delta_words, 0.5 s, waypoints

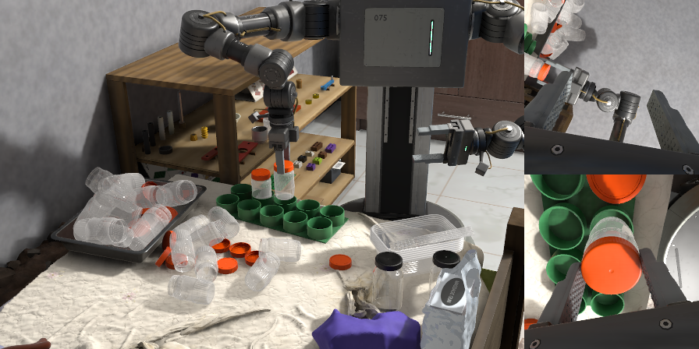R 23 776 1651, 2 100 1, 27 -1 96, 54. L 358 655 1472, -100 0 -5, 1 -96 -27, 76. Base. Camera 923, -2 44 90, 100 5 0

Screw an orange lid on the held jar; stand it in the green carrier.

R down 44 away 1 tipaway 0 close 10 L right 0 tipaway 0 B500500500
